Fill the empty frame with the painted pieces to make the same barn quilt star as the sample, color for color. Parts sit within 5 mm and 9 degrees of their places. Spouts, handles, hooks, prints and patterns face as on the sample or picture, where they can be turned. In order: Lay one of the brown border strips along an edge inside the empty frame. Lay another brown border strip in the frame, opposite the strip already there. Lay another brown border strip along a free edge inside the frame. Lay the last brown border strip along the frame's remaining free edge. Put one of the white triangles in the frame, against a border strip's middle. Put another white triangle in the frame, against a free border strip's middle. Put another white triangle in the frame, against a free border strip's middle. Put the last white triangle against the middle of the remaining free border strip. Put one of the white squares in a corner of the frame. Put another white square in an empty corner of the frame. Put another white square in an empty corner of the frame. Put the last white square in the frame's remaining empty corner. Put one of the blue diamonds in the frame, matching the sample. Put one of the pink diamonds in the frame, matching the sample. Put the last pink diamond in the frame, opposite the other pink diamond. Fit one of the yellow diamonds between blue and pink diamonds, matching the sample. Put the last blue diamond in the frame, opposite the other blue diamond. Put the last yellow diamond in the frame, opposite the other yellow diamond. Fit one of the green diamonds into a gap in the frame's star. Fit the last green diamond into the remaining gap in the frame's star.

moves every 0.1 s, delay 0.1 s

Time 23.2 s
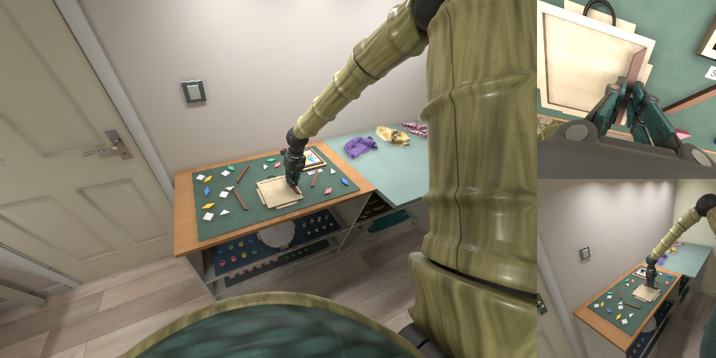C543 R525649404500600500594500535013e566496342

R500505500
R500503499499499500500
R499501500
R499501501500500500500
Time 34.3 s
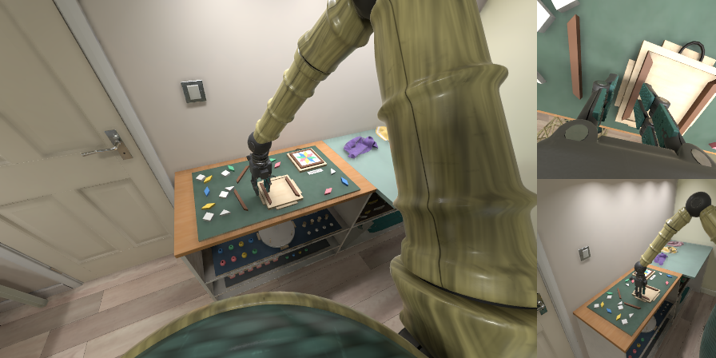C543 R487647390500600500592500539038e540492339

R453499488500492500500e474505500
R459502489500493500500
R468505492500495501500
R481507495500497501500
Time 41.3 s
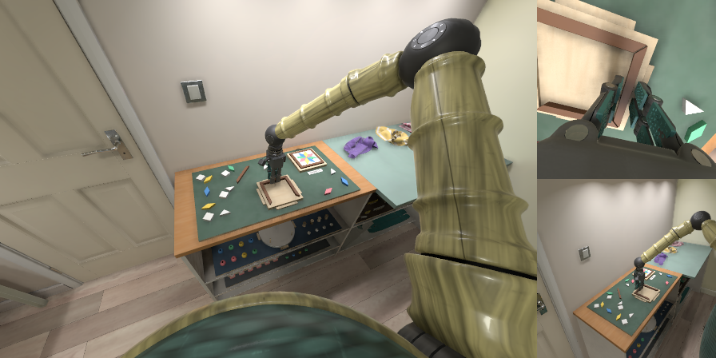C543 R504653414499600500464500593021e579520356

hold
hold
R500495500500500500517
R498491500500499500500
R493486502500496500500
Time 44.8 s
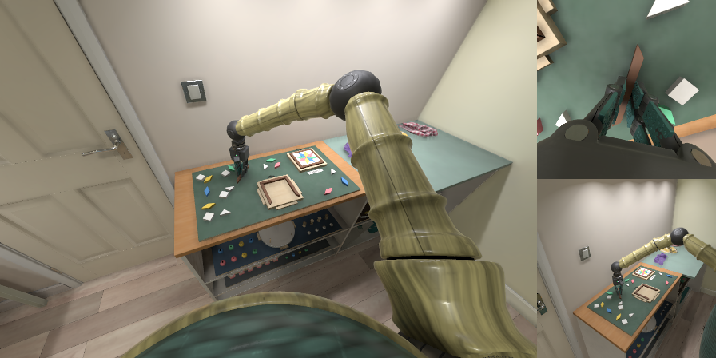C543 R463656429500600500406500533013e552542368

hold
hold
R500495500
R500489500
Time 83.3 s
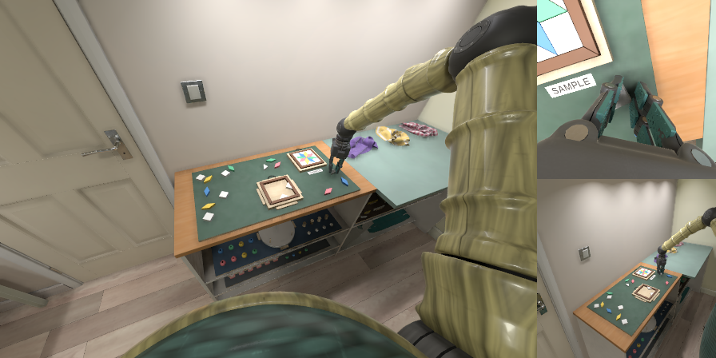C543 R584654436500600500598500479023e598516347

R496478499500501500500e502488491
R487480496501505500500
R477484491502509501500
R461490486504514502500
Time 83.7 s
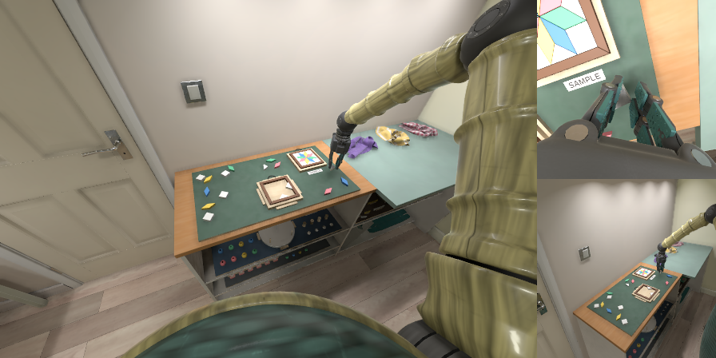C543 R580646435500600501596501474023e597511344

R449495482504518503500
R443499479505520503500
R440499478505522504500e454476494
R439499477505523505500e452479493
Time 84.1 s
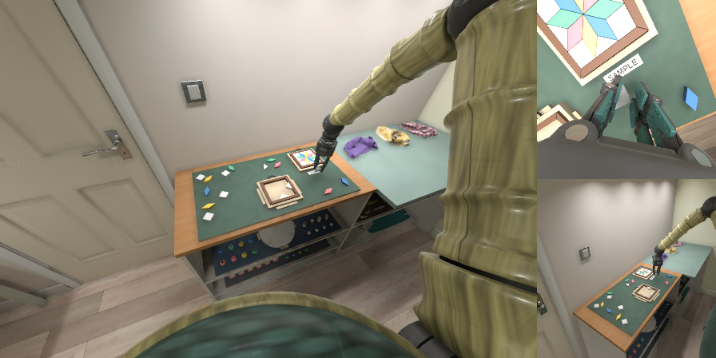C543 R558645427497600509585507448023e582500342

R439499478505522506500
R439499478504522506500
R440499478504522506500
R442499479504521507500
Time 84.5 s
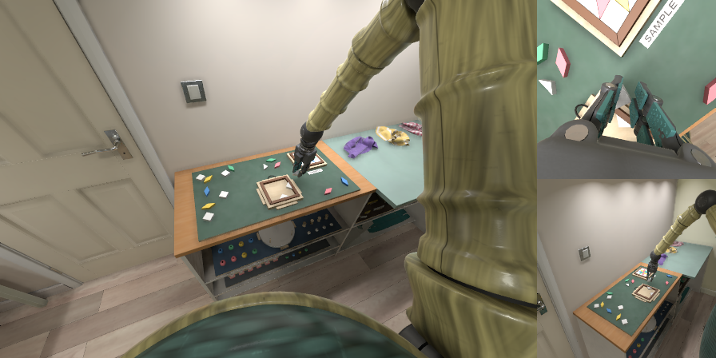C543 R532644417494598518562518423023e558491338

R446500480504519507500
R459503484503514506500
R471506489501510504500
R484507495500506503500
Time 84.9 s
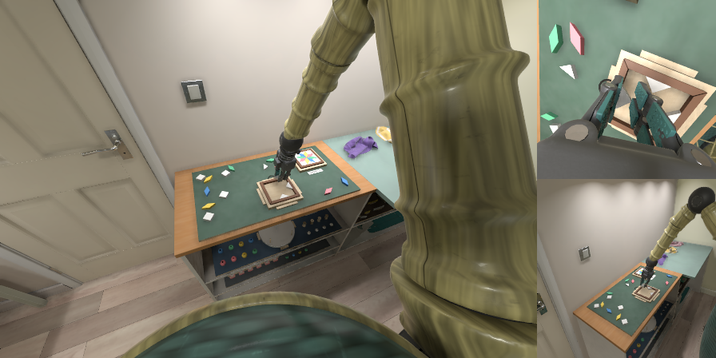C543 R512645409491596525538527412023e537487334

R494508498
R499506499
R500504500
hold
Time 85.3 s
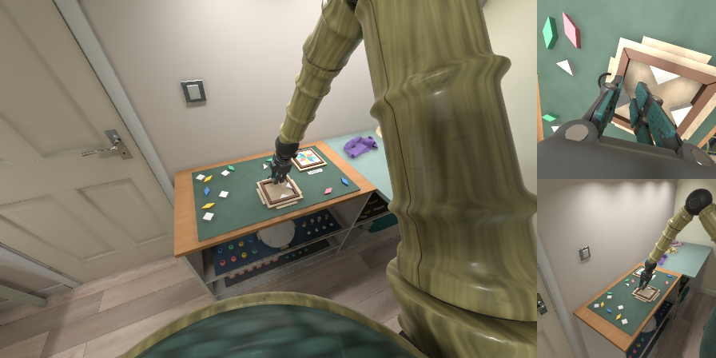C543 R509648408490596525535527410023e533489334

hold
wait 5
R500501500
hold
hold
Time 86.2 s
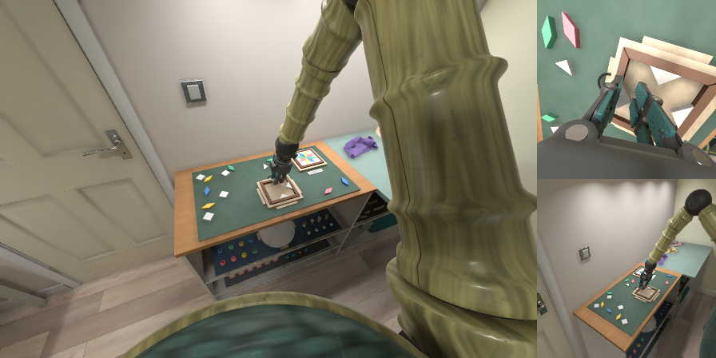C543 R509649408490596525535527410023e533489335

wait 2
R501501500
R502502500501499499500
R502504500
R501505500500500500500
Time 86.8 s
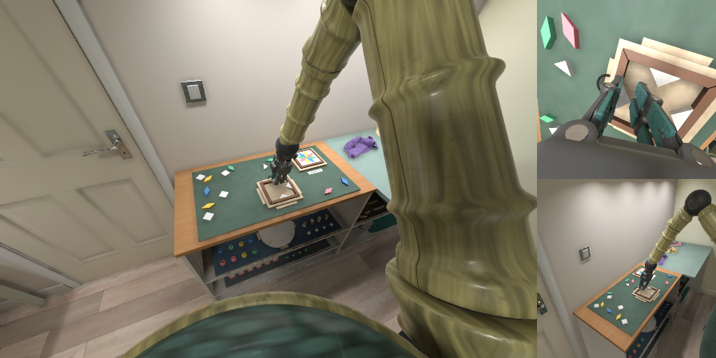C543 R509650408490596526536528411023e533490335

R500505501
R500505501
R499504500
R499502500
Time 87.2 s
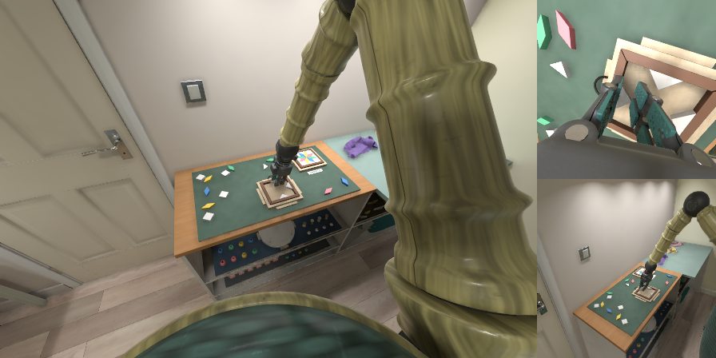C543 R509652408490596526536527411023e533491337

hold
R500500500500500500510
R500500500500500500504
hold
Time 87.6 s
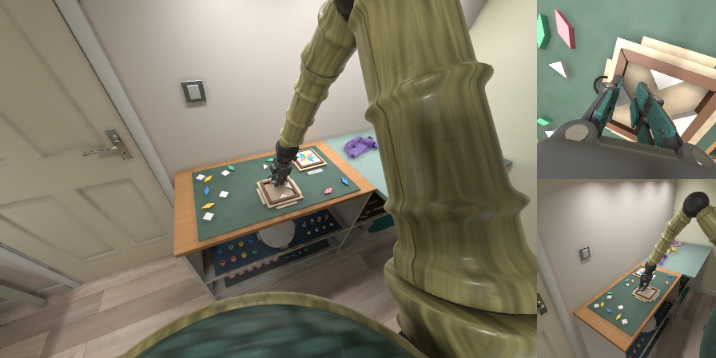C543 R509652408490596526536528411031e533492337

hold
hold
R499500502
R499500504
R499500503
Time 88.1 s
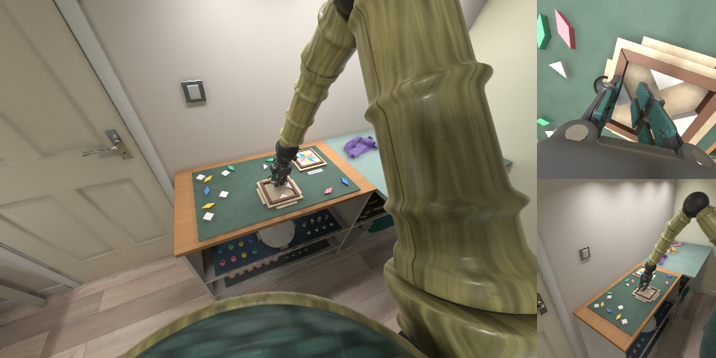C543 R509652409490596526536528411027e533492337

hold
R500499499
R500499498
hold
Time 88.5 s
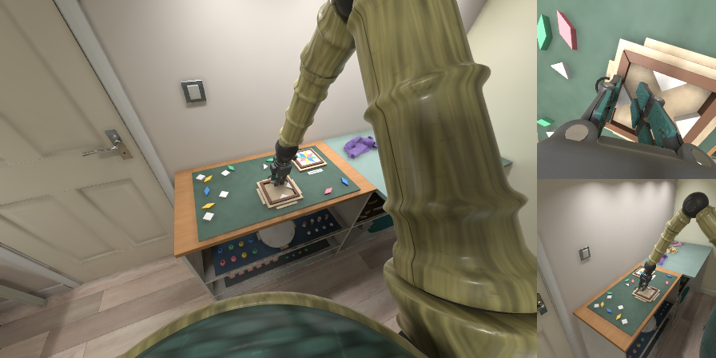C543 R509652409490596526536528411027e533492337

hold
R500496500500500500511
R500491500500499500500
R498487504500496498500
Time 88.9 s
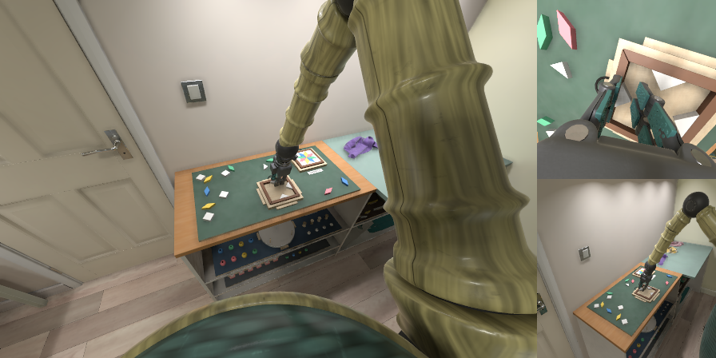C543 R509652409490596526536528411027e533492337

R495485510499491496500
R490489521497480494500e508505507
R487494531496470491500e515515518
R485499539495462490500e516525525
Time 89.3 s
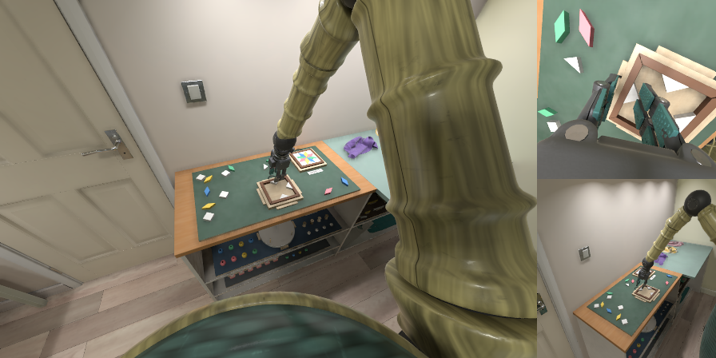C543 R507646414491597522551524417038e535491337

R482500543494458490500e517533530
R481500544494457491500
R483500543494458493500
R485502537494462495500
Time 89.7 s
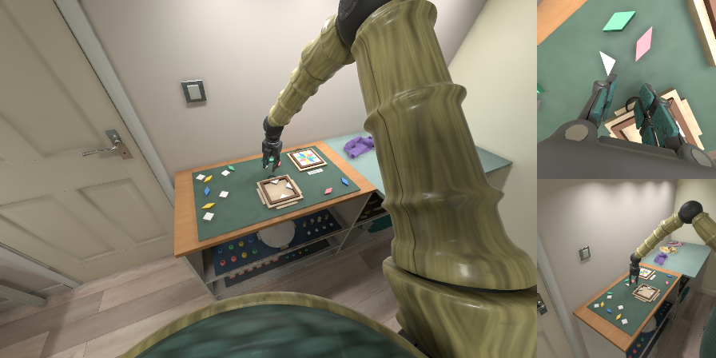C543 R499646432496599509592507462038e541505349

R487504530495470497500
R491506519497481498500
R496507509499490499500
R498506502
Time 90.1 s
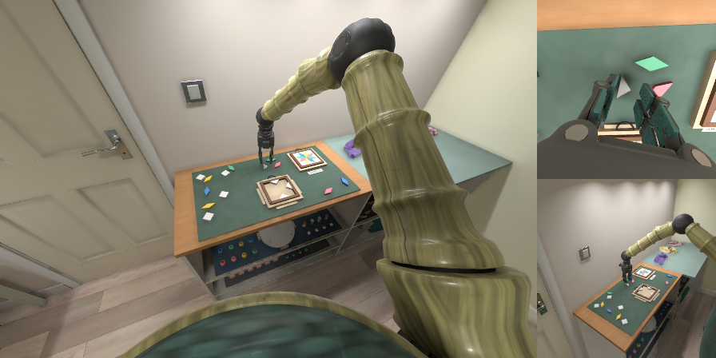C543 R494647445500600500600500504038e543521359

R499505500
hold
R500501500
hold
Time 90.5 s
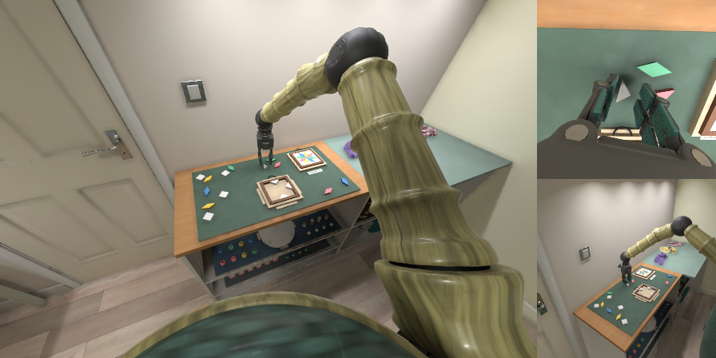C543 R493650446500600500600500510038e543523360

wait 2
R500504499500500500496
R500509499
R500512500
R500511500
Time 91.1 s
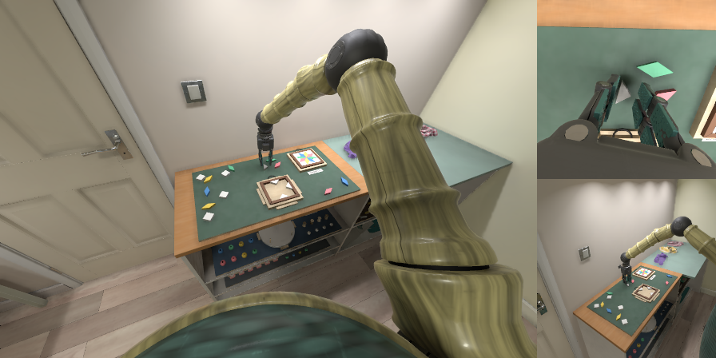C543 R493652446500600500600500509034e543524361

R500509499
R500506499
hold
hold
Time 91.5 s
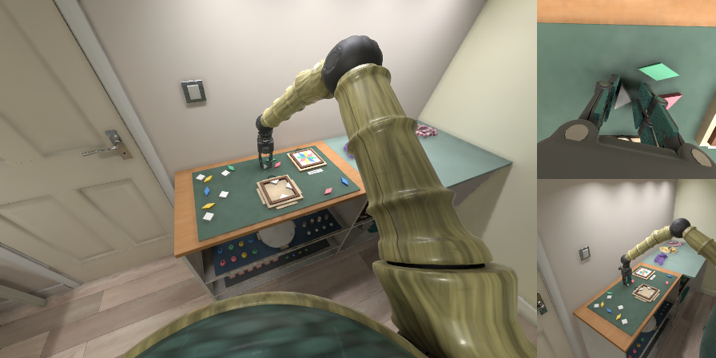C543 R493656446500600500600500509034e542526362

R500499500500500500485
hold
R500500500
hold
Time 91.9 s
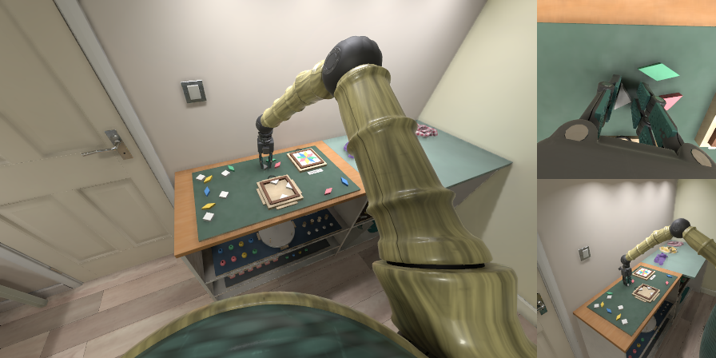C543 R493656446500600500600500509023e542527362

hold
R500500500500500500495
hold
hold
R500495500
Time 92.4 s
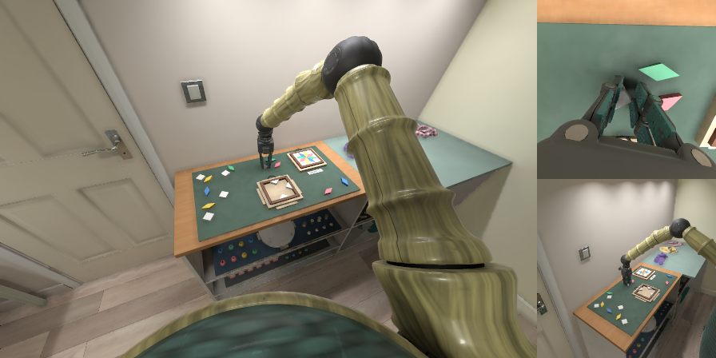C543 R493656446500600500600500509023e542527362

R500490500
R500483499e506491496
R500479496500499501500
R501480488499498502500
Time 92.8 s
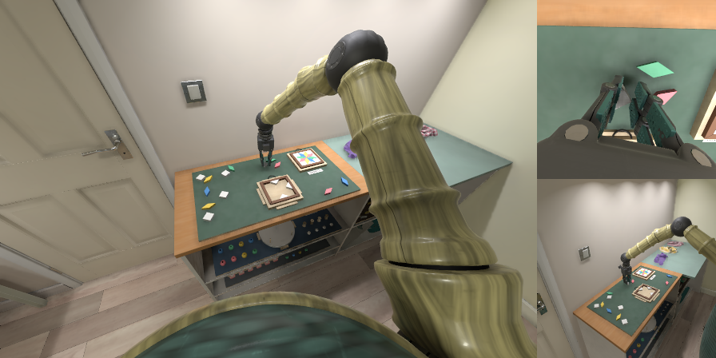C543 R493651446500600500600500510023e543524361

R503483477498496503500
R505490463498494506500
R507496451497492508500
R508499442497491509500e546480486
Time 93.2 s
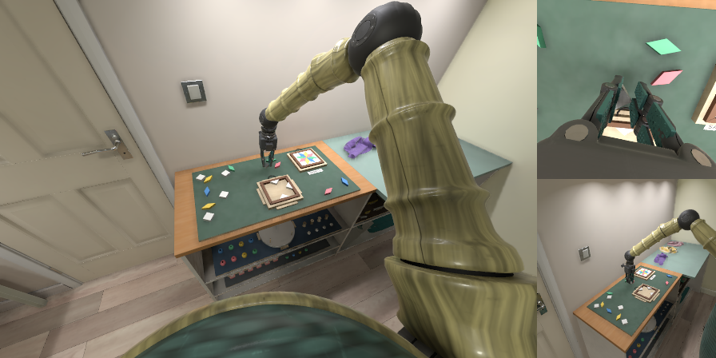C543 R495645433493600498598507517023e552515356

R508500439497491510500
R508500440497491510500
R507501445497491509500
R505503458498493507500
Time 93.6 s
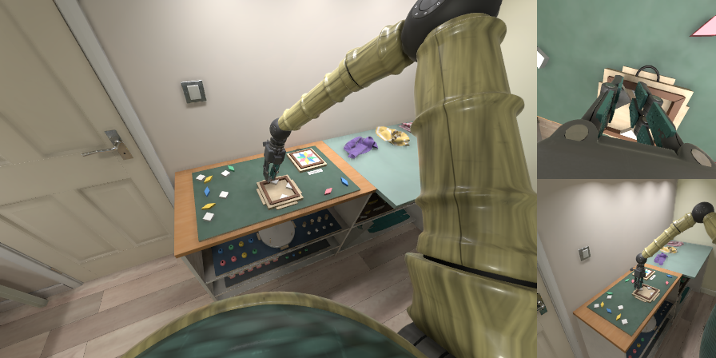C543 R499645408480598494593521529023e571507350

R503506471498495505500
R502508484
R501509494499499501500
R500507499
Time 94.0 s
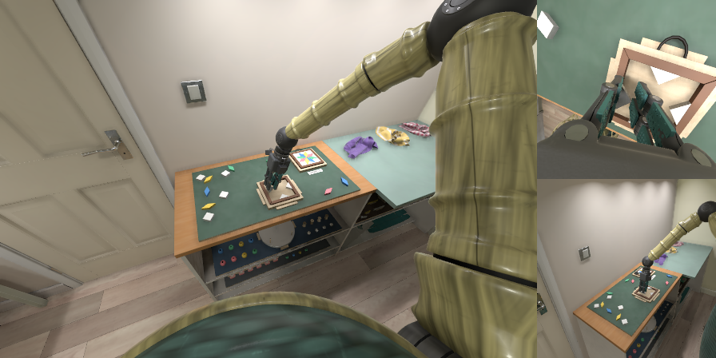C543 R500648397475596490590527534023e580507347

R500504500
Re503503501
hold
hold
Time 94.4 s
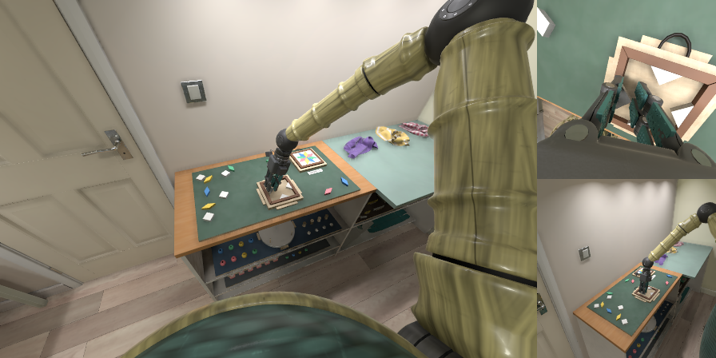C543 R501649397474596490590528535023e581508348

R499500500
hold
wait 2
R499500500
R498500501
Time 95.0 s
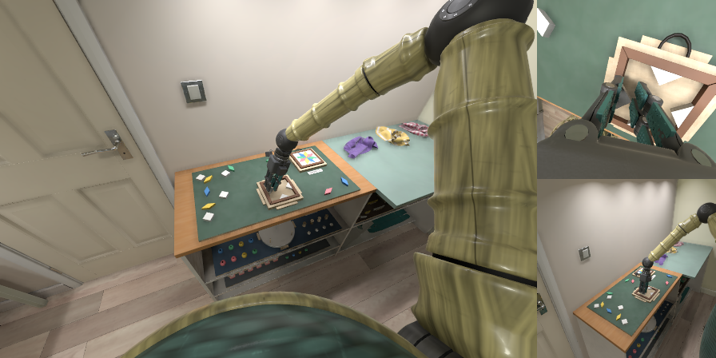C543 R500649397474596490590528535023e581508348

R498501501
hold
R499502500
R499503500
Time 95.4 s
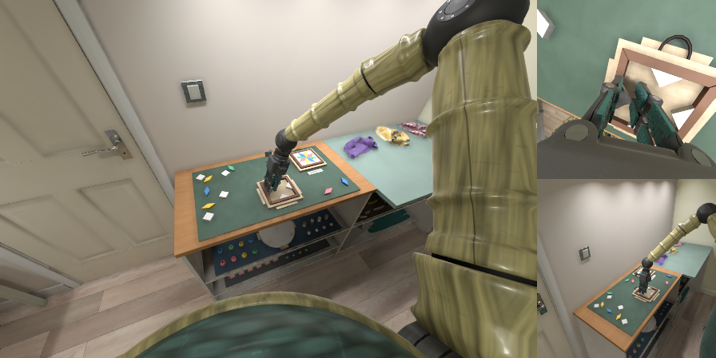C543 R500649397474596490590528535023e581509349

R500505500
R500505500
R499505500
hold
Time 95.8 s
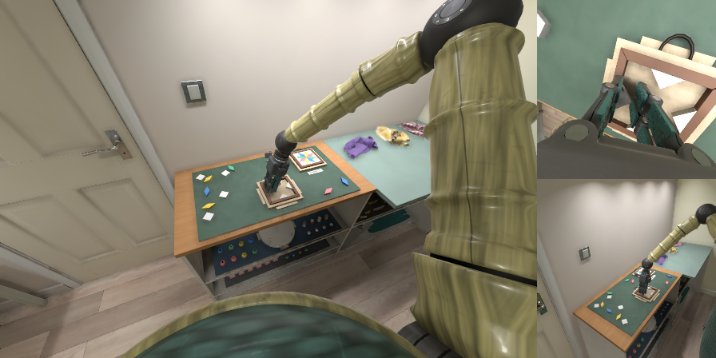C543 R500651397474596490590528535023e580510350

R499501499
hold
R499500500500500500510
R499500500500500500504
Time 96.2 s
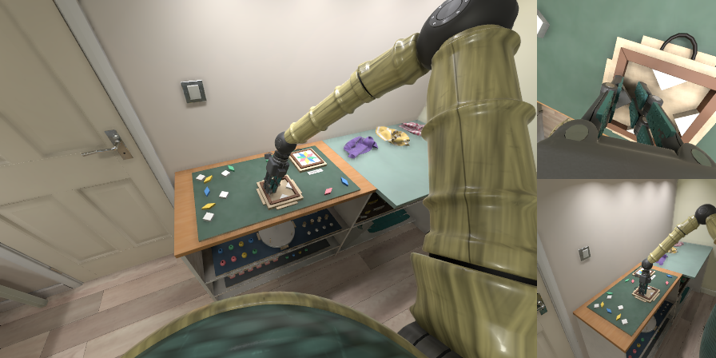C543 R499652397474596490590528535023e580510350

hold
hold
hold
R498499499
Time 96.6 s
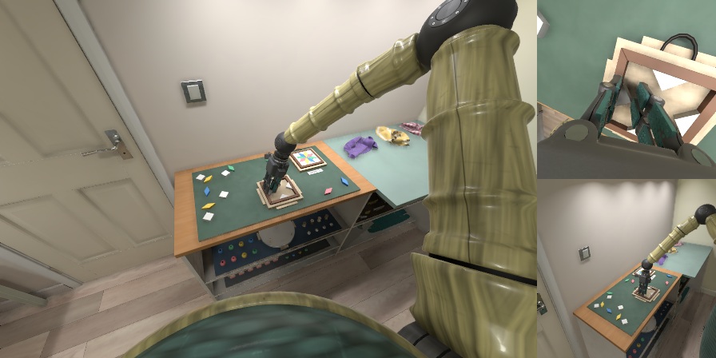C543 R499652397474596490590528535027e580510350

R496499499
R497500499
hold
R501500500
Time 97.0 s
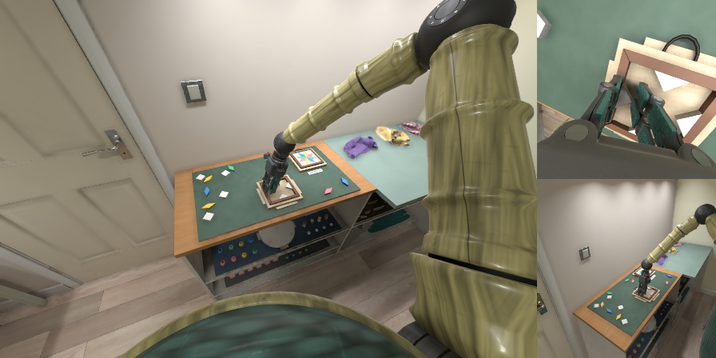C543 R498652397474596490590528535027e579510350

hold
hold
R500500500
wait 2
R500496500500500500519
R499492500
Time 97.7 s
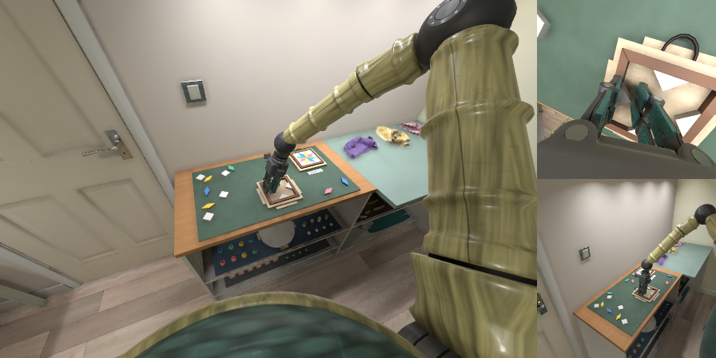C543 R499652397474596490590528535027e579510350

R495488501501498500500
R488486503502497499500
R475489507502494498500
R461494510503490497500
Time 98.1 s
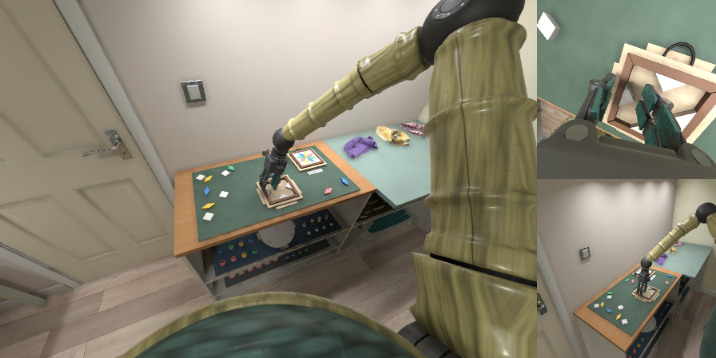C543 R496648398475596491589527537046e578508349

R448498514505487497500
R441499516506485497500e450510512
R438499517505484496500e448515512
R439500517505484496500e446516510
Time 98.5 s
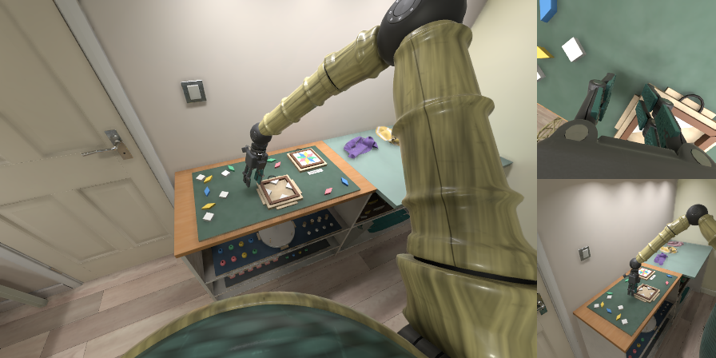C543 R479646402480598492583521552046e559510353

R438500517505483496500e445518508
R438499517505483496500e446521507
R438500517505484496500e446524505
R438500517504484496500e446528503
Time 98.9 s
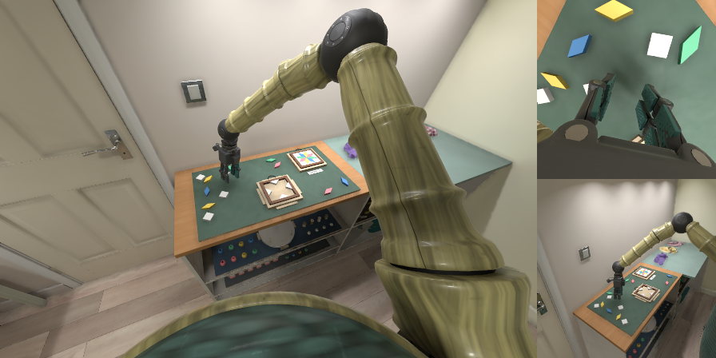C543 R448646411489599495566511575046e535518357

R440500517504484495500e446532501
R442500516504485496500e447533499
R451503513503487497500
R462504510502490497500
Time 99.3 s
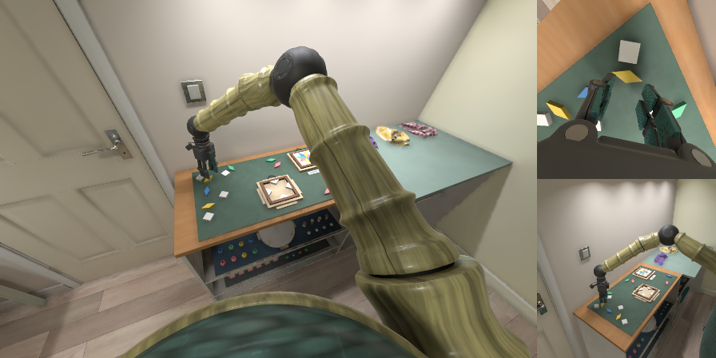C543 R422646418497600498547503588046e512532358

R478506507502494498500
R490507504502497500500
R498507502
R501505501
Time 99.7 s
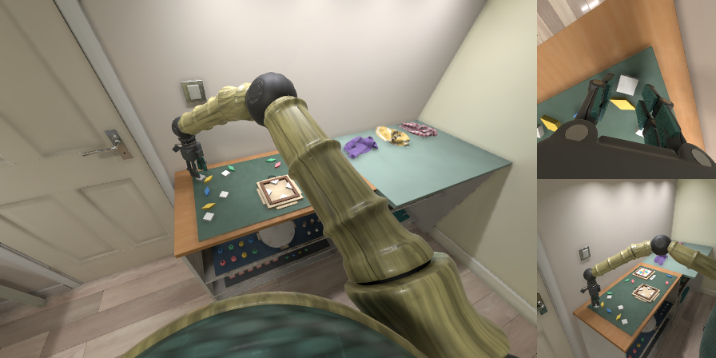C543 R410649420500600500537500593046e500541356

hold
hold
R500499500500500500500
hold
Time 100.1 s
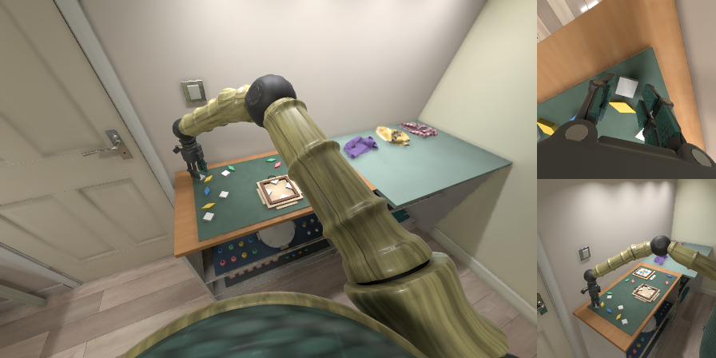C543 R410650421500600500537500593046e500542357

hold
R500504500
R499508500
R499511500
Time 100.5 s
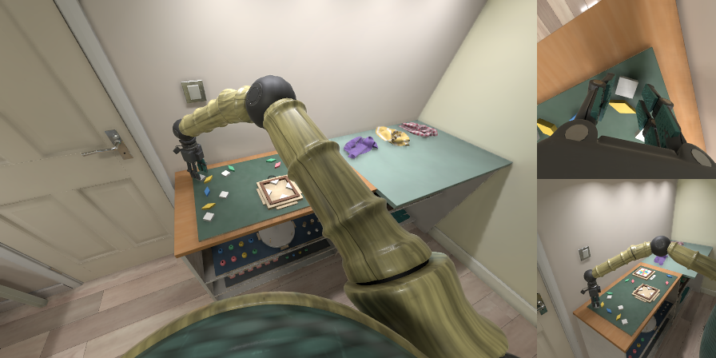C543 R410651421500600500537500593046e500543357

R499511500
R500508500
R500505500
R500503500
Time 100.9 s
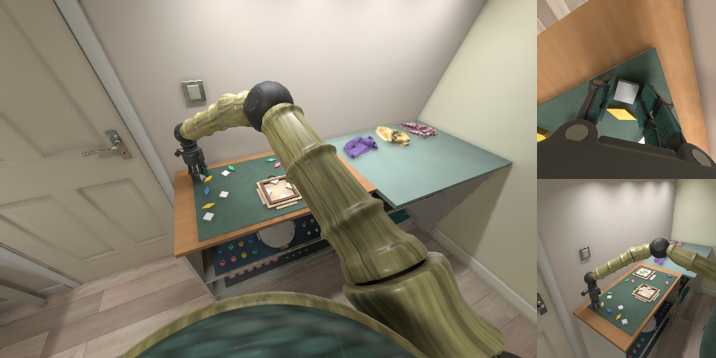C543 R410655421500600500537500593046e499545357

hold
hold
R500499499500500500483
hold
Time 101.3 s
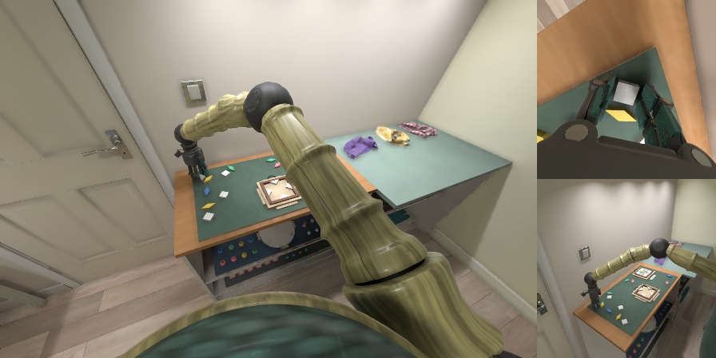C543 R410656421500600500537500593046e499546357

hold
hold
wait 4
R500494500
R501488500
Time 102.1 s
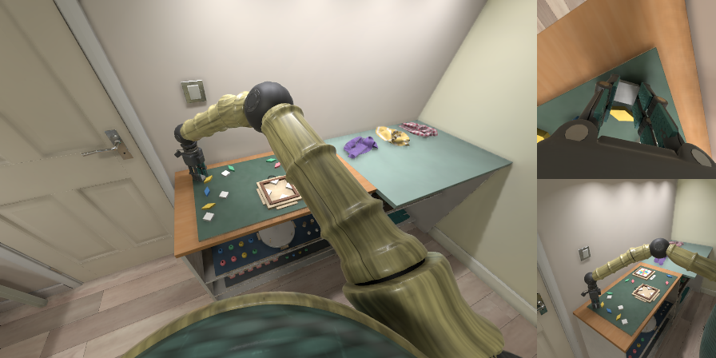C543 R410656421500600500537500593033e499546357

R502481499
R504478498500499500500
R515479497500496500500e518480501
R529485494500493500500e530477504
